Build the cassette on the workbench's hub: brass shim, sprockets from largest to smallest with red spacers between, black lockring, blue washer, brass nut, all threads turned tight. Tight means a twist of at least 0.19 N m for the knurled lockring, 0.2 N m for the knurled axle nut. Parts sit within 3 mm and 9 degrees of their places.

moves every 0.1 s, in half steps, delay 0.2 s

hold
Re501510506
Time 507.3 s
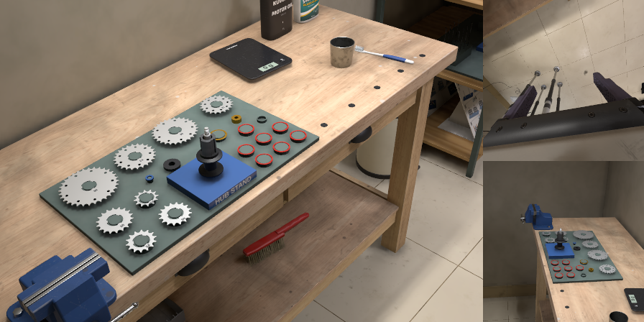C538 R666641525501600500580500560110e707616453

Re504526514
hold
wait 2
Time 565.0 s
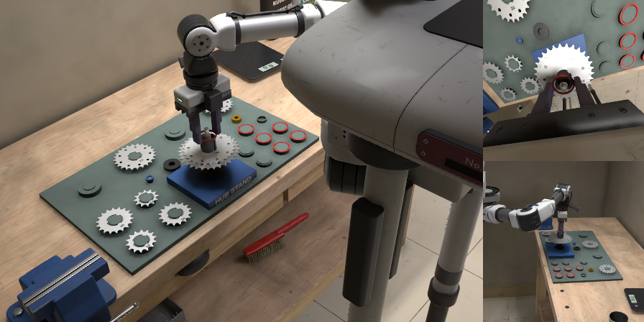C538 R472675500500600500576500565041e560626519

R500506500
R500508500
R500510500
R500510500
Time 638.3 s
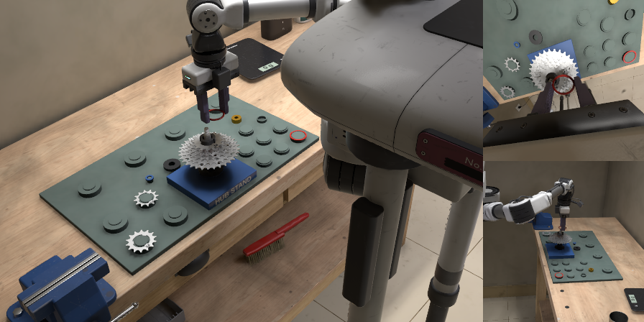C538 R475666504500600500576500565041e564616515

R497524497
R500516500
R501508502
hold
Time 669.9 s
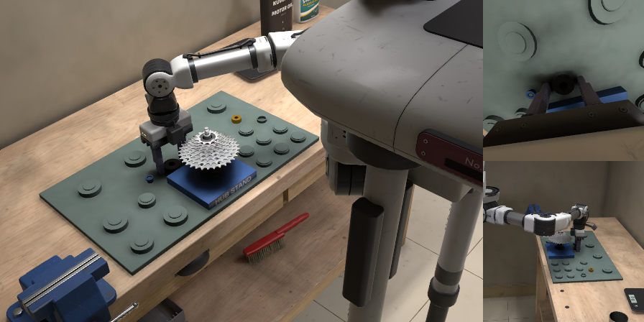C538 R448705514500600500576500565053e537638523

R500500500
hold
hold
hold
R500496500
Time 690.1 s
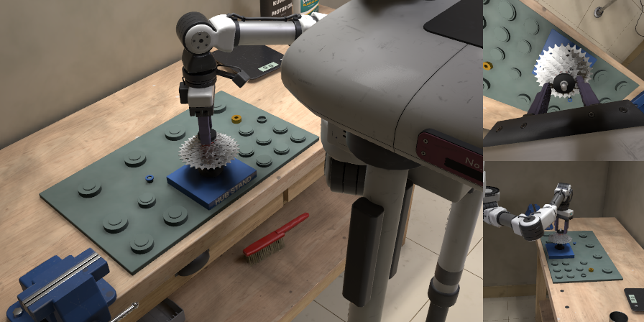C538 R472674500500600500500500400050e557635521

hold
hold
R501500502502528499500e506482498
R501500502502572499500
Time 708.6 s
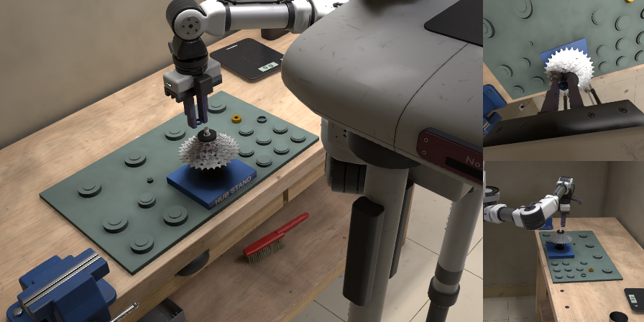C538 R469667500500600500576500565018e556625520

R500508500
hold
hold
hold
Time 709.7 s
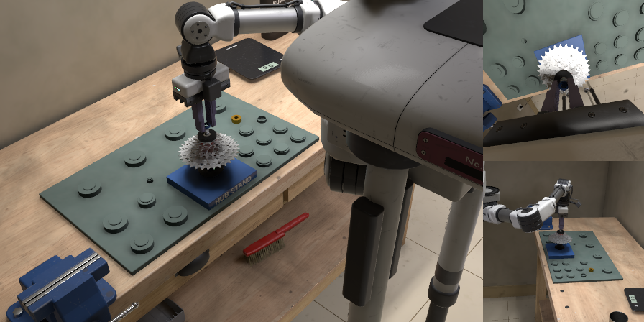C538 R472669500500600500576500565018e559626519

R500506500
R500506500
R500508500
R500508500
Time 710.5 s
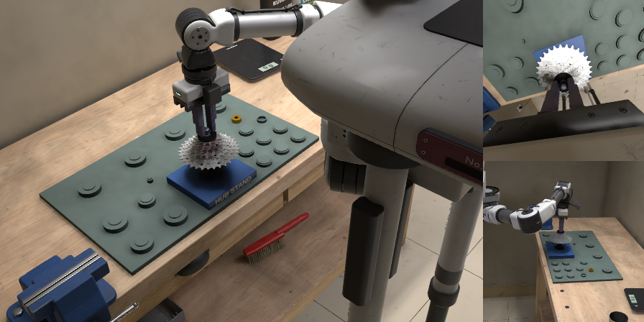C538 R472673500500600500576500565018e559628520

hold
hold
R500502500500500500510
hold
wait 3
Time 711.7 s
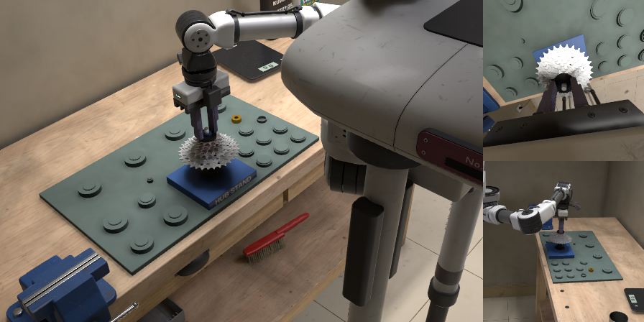C538 R472673500500600500576500565028e559628520

R508490540500500500510
R514512566e526510496
R520530585e531522496
R522538595e529528497
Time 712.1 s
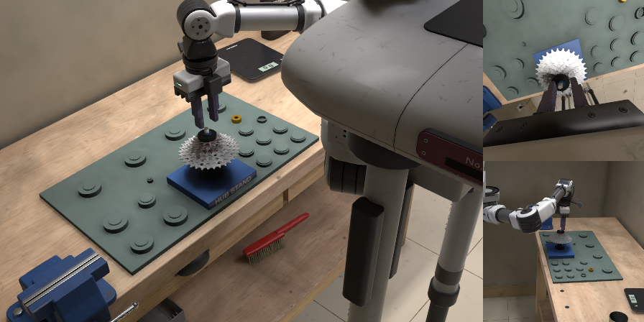C538 R473668505500600500576500565028e560627519

R521540597e523526497
R521540597e516522498
R521540597
R521540597
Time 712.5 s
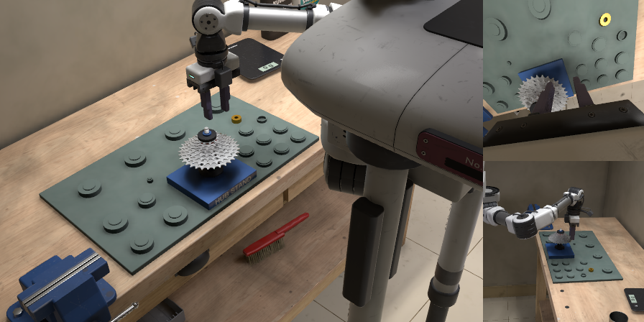C538 R477676524500600500576500565038e566632519

R521540597
R520540596e496518502
R518544590e493516503
R513546568e493518503
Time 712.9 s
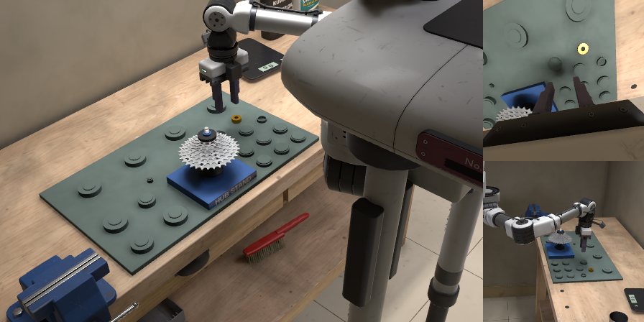C538 R482684544500600499576500565038e567638519

R509548542
R504542520
R499524507
R498512501
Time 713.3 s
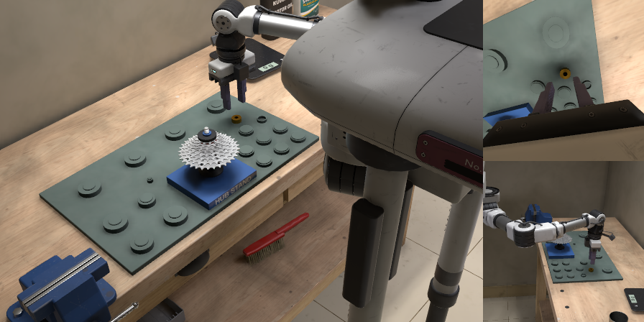C538 R486694559500600499576500565038e566642519

R500508500
hold
hold
hold
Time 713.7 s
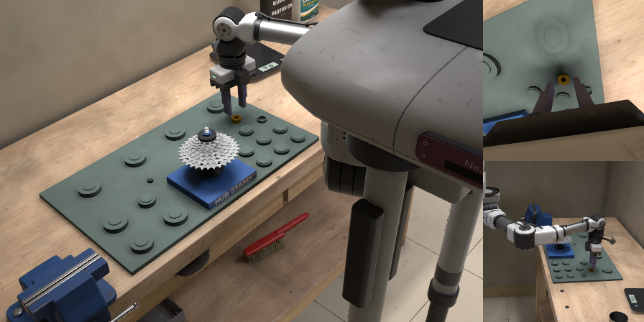C538 R486698560500600500576500565038e566644519

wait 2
R499518498
R501534497
R502536499
R500526500
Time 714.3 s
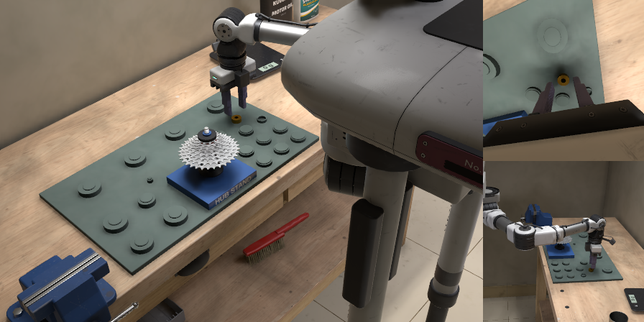C538 R486699560500600500576500565038e566645519

R500516500
R500508500
hold
R500502500
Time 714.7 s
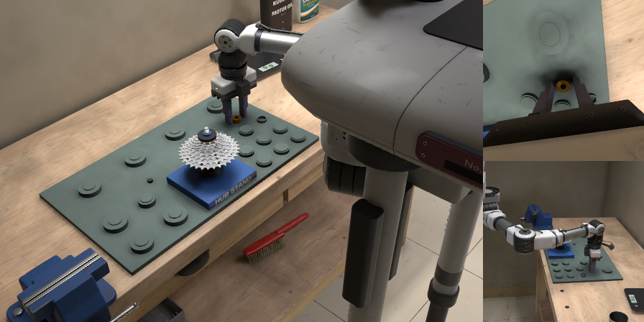C538 R486705560500600500576500565038e566649519

R500500500500500500470
hold
hold
hold
hold
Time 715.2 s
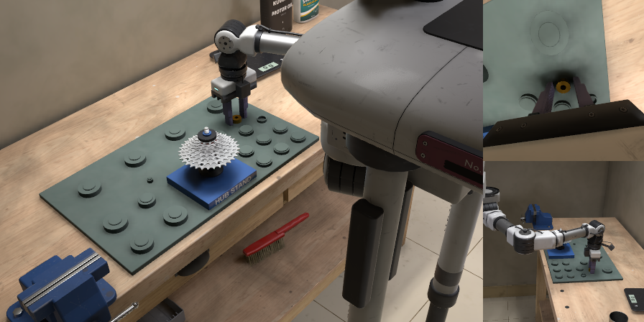C538 R486705560500600500576500565038e566649519

hold
R500498500
R499480498e500484500
R498458496500498500500e501472502
R496452484500490500500
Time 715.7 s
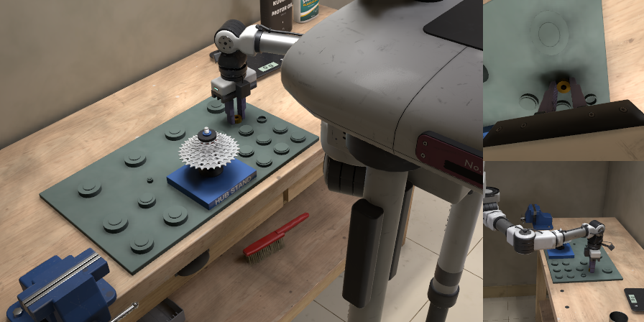C538 R486705560500600500576500565024e566649519

R494460470500480500500
R489458459500470500500
R489462448500464500500
R488462444500462500500
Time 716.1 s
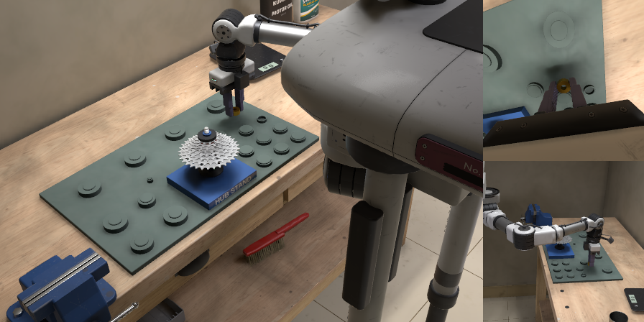C538 R485697556500600500571500571024e567644519

R488464444500462500500e504478498
R489464446500460500500
R488462444500460500500
R488464444498462501500
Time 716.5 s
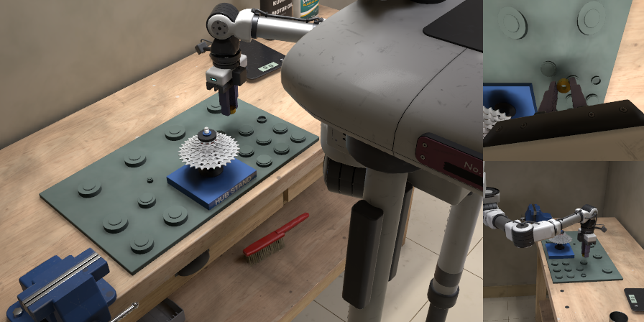C538 R482689545500600501549499587024e568640519

R488462444498462501500
R488462444500462500500
R488462444499462498500e486474502
R488462444499462498500e489468500
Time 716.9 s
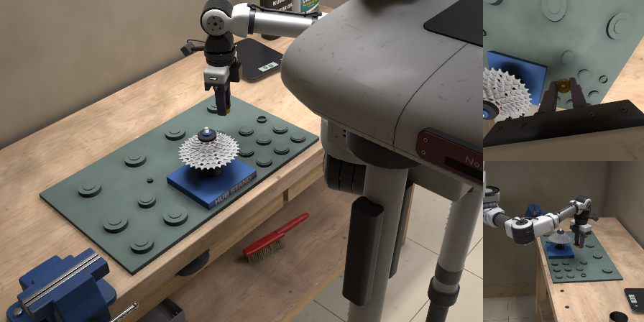C538 R480681533499600500522500598024e567637519

R488464444500462500500e491450495
R486464434500462500500e490454496
R483464423500464500500e480468500
R481472417498470501500e471482503
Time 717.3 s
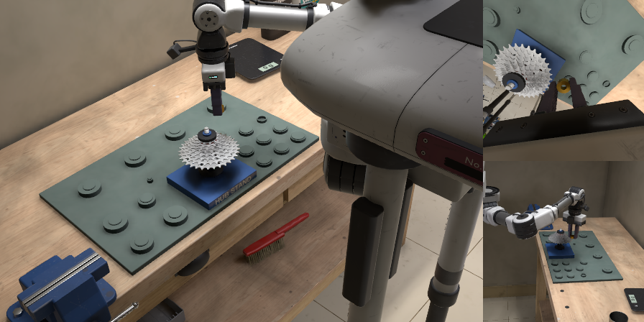C538 R476672520500600501490499600024e565627518

R481482419498478501500e469486504
R488494440
R492504466500496500500
R497508488
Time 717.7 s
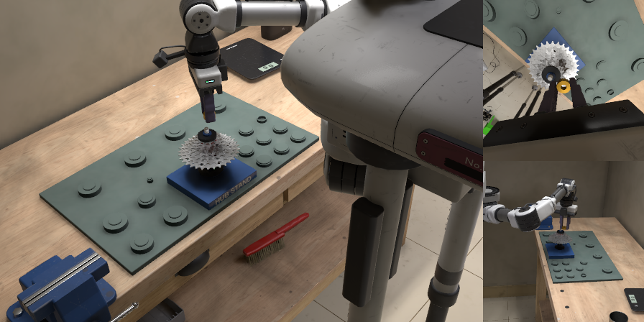C538 R473667505500600500472500596024e560624519

R499508498
R500504500
hold
hold
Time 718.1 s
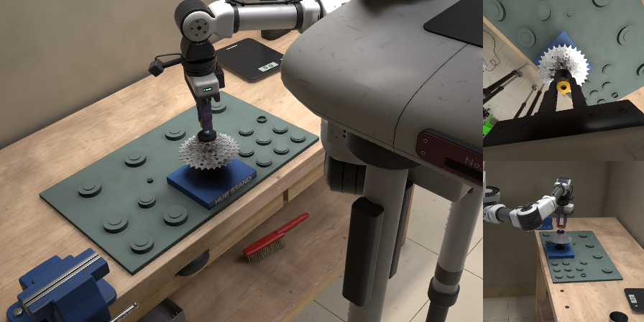C538 R472668500500600500470500595024e559625519

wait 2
R499502498
R498504496
R498506496
R499506498
R500506500
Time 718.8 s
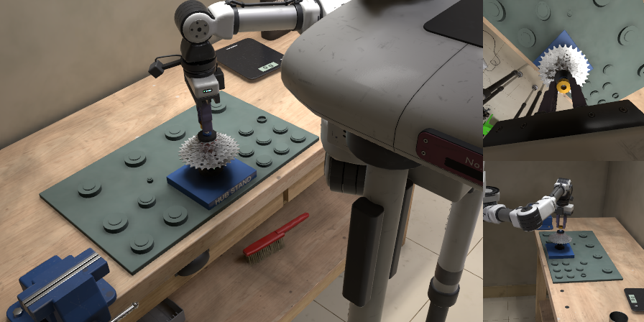C538 R472668500500600500470500595024e558625519

R500504500
R500506500
R500508500
R500508500
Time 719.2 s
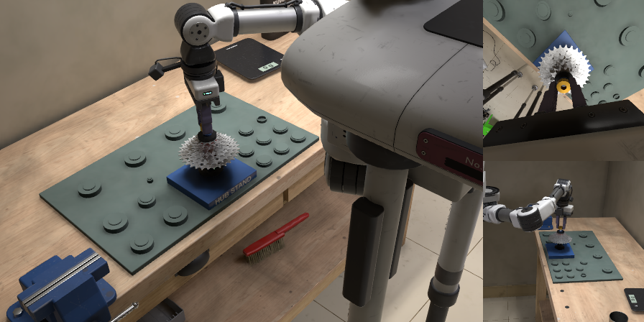C538 R472670500500600501470499595024e558626519

R500506500
R500506500
hold
hold
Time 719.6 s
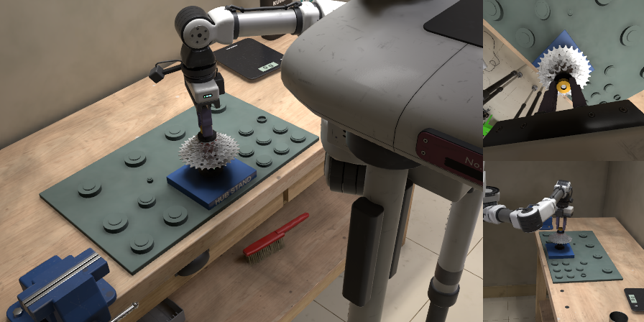C538 R472671500500600500470500595024e558626520

R499504498500544500500e505484496
R499504498498590501500
R499502498497612499500e504462490
R499502498497614499500
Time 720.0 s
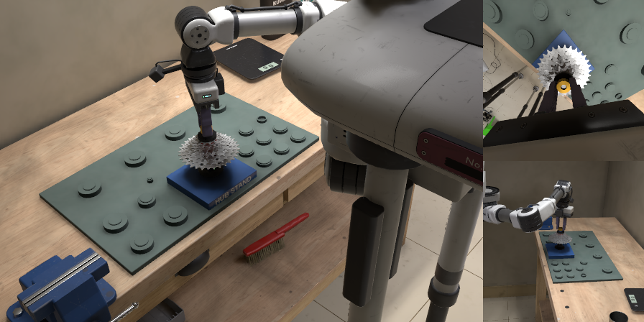C538 R472671500500600501481499598024e559625519

R499502498498614501500e505456485
R499502498498614501500
R498502496498614501500e500488496
R498500496498612501500
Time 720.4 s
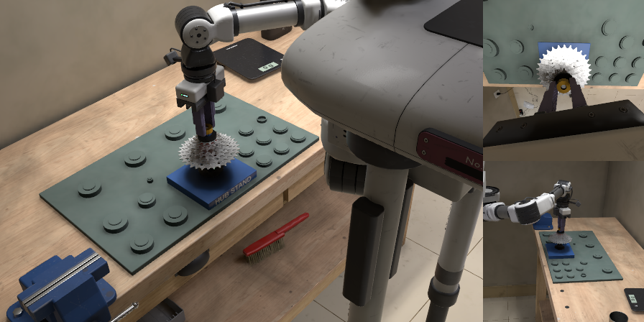C538 R472671500500600501559499581024e560617517

R497500497498612501500e501504502
R497500497498614501500e498502501
R497500497498614501500e502496499
R497500497498614501500e498502501
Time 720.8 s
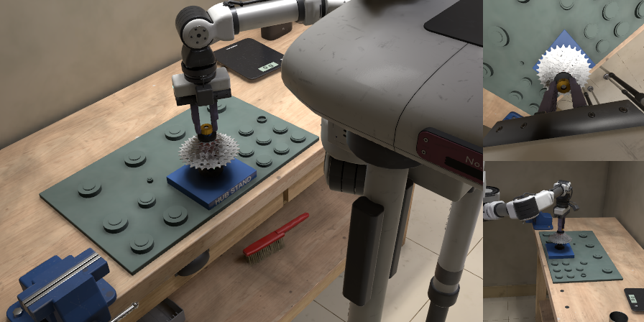C538 R472671501501600501600499502024e560614516

R495500498498614501500
R495498498498606501500
R495498498499568503500
R493498499499526503500
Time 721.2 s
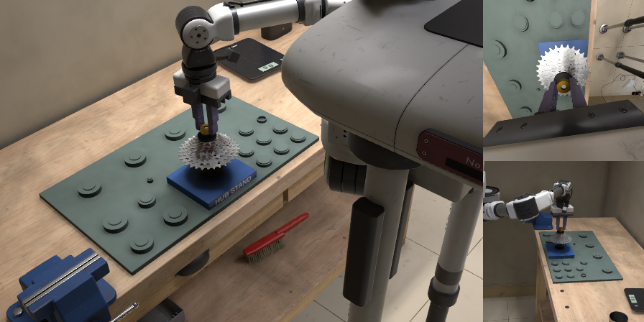C538 R472671501501600501576500435024e560613515

hold
hold
R500500500500500500500
hold
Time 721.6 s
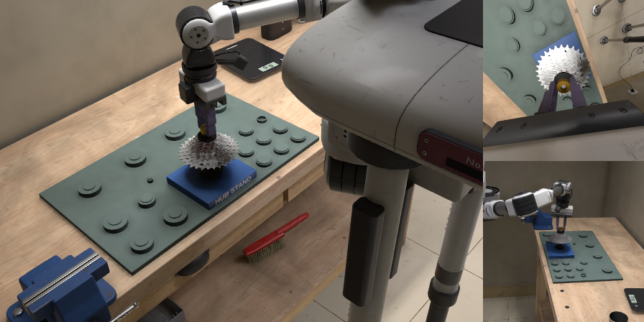C538 R472671500501600501553500415024e560610514

hold
hold
R497500499500500500511
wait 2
R500500500
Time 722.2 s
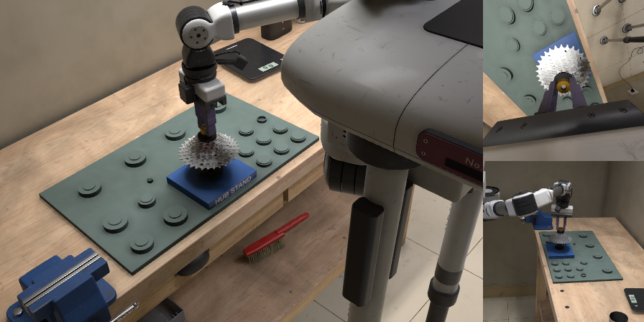C538 R472671500501600501553500415024e561610514

R500500500499484503500
R498500501499442503500
R496500500501406502500e495538515
R497500499500390500500
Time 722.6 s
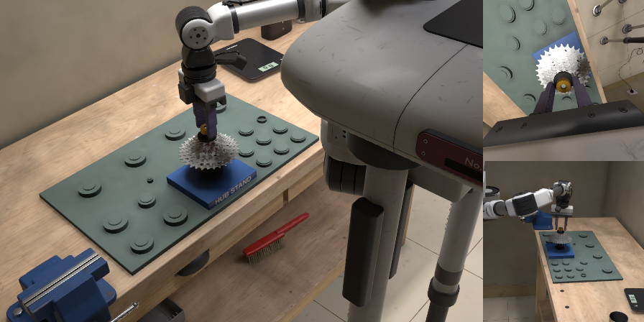C538 R472671500500600500557500418035e561611514

R500500500500388500500
R500500500500390500500e494536511
R500500500503390501500
R500500500503388501500
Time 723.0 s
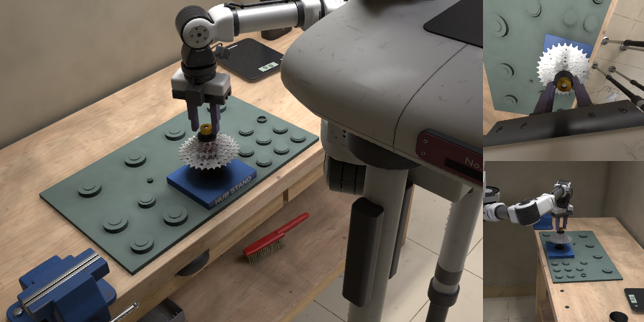C538 R472671500500600500598500478035e560620518

R500502500500388500500e490534508
R500500500500390500500e492524506
R499500498502390499500e498498501
R500500500502388499500e498498501
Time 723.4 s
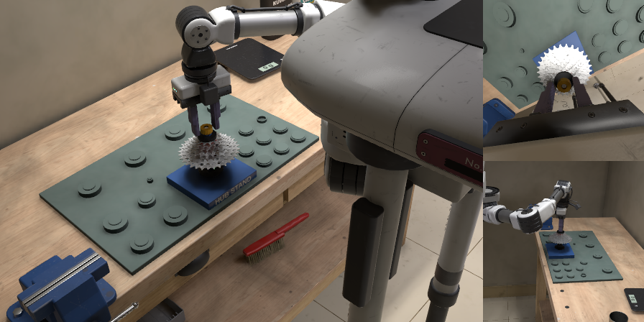C538 R472671500500600500583500556035e559628520

R500500500500388500500e502494499
R500500500500390500500e502496499
R500500500503390501500e498506501
R500500500501388502500e500504500
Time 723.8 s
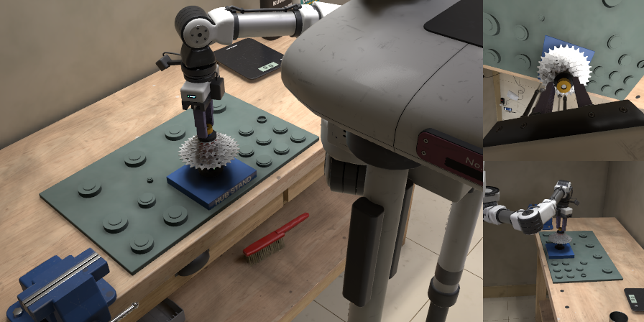C538 R472671500500600500515500599035e558628520

R500502500500388500500e502494499
R500500500502390499500
R500500500503390501500e499494498
R500502500501388502500e506494498
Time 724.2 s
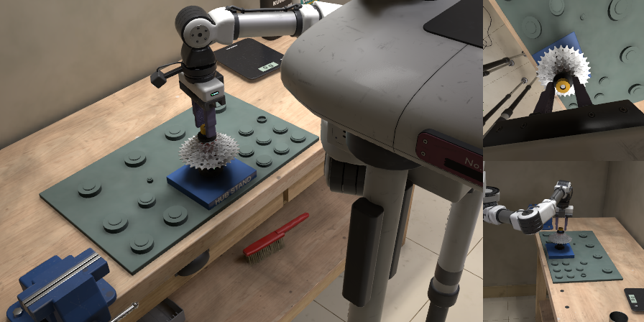C538 R472671500500600500439500579035e558628520

R502500499500388500500
R500500500500388500500e500500500
R498500501500390500500e499490498
R500500500501390502500e500502500
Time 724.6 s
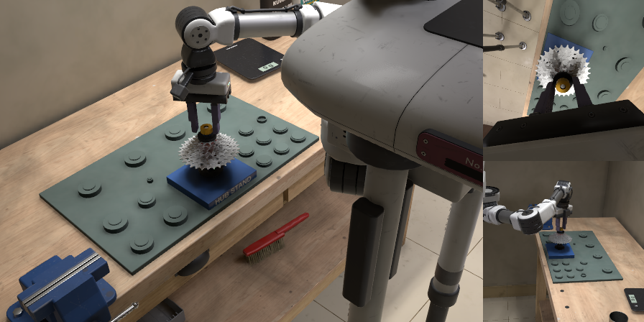C538 R472671500500600500400500509035e558630520

R501500497501388502500e502498499
R501500502503388501500e502498499
R500500500502390499500
R500500500500390500500e492528506
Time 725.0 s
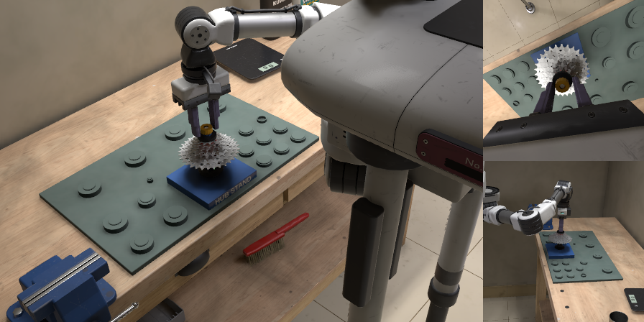C538 R472671500500600500425500434035e558629520

R500502500500406500500
R500500500501448502500
hold
R500500500500498500500
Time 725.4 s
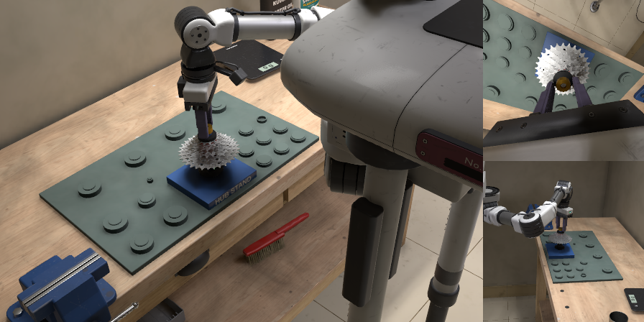C538 R472671500500600500493500400035e557633521

hold
hold
R500500500500500500473
hold
hold
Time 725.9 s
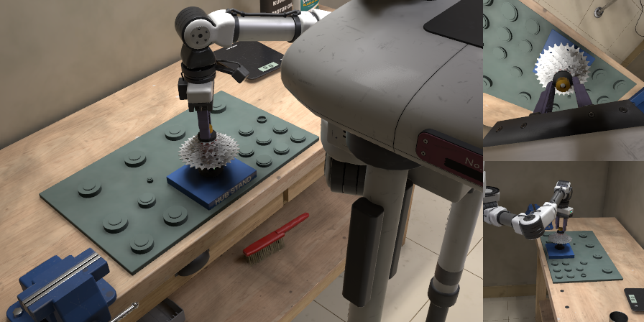C538 R472671500500600500500500400035e557634521

hold
hold
hold
R500500500500518500500
R500500500500560500500e503482497
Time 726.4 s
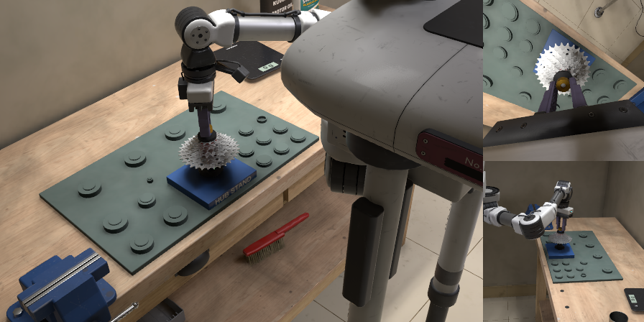C538 R472671500500600500500500400024e557634521

R500500500497594499500e508468494
R500500500497608499500
R499500498500610500500e508466492
R499500498500610500500
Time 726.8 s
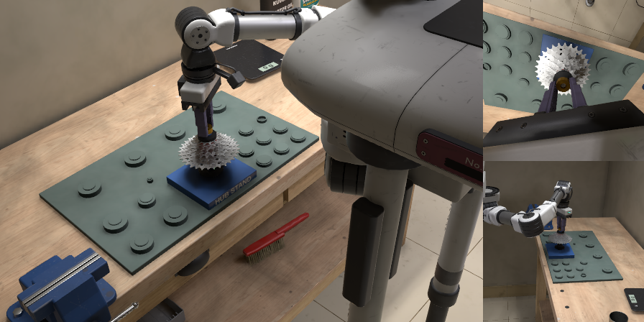C538 R472671500500600500454500411024e558629520

R499500498498610501500e506460489
R499500498497612499500
R498500496497612499500e506460489
R498500496498610501500
